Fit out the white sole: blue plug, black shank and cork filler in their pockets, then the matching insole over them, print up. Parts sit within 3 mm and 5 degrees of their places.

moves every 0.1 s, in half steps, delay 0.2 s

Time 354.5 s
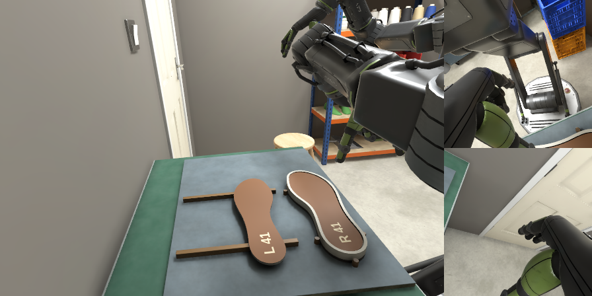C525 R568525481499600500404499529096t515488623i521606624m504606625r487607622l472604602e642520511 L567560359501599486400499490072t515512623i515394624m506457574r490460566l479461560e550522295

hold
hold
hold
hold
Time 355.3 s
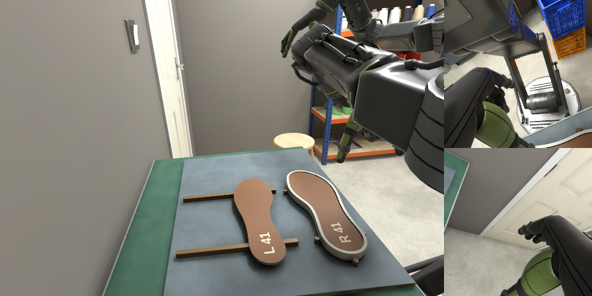C525 R568525481499600500404499529096t515488623i521606624m504606625r487607622l472604602e643520511 L567560359501599486400500490072t515512623i515394624m506457574r490460566l479461560e550522295

done
